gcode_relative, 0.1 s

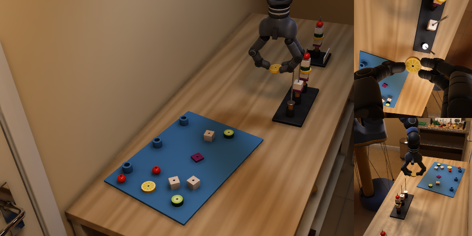R 187 -999 200, 0 1 -100, -90 44 0, 30, tips 0 -28 158, 15 25 159, -15 23 160. Base. Camera 545 177 897, -3 -81 -58, -99 9 -8

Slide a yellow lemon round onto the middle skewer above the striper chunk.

G91 G1 X-15.8 Y-10.5 Z2.6 A-0.1 B-0.1 C-1.2 S15.2
